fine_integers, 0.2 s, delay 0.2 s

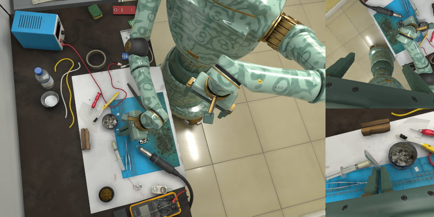R 590 -70 43, 45 -45 -77, -70 -72 1, 7. L 439 135 403, 0 0 -100, 0 -100 0, 110. Camera 752 92 1129, -30 -7 -95, -53 84 11
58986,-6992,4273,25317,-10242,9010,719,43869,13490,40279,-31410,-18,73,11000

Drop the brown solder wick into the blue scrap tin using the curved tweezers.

59064,-6986,7582,25312,-10251,9021,520,43852,13487,40296,-31406,-18,65,11000
